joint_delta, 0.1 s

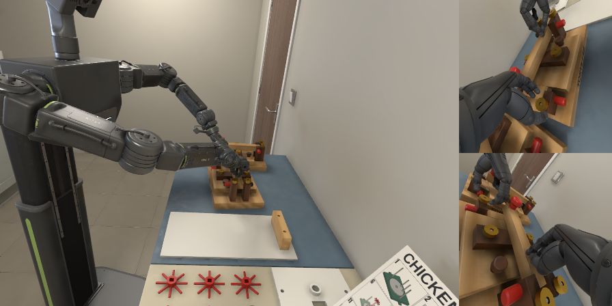R joints 69 -9 -92 49 86 -25 -15, 557 234 970, 11 26 -96, 39 88 28, 0, tips 13 36 98, 22 41 105, 4 33 100, -8 35 51, -18 34 46. L joints 85 87 -117 108 73 -23 9, 435 397 947, 0 0 -100, -94 34 0, 36, tips 12 -14 104, 20 -63 105, 5 -63 105, -8 -35 54, -18 -33 49. Torso joints 832. Base. Camera 672 -680 1469, -16 90 -41, 97 21 10

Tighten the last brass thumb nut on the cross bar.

R485488502472512497469500t497497501i499497499m498508505r500500499l500500500 L537506552585371369723500t500500500i500500500m500500500r500501501l500500500 T499 B500500500
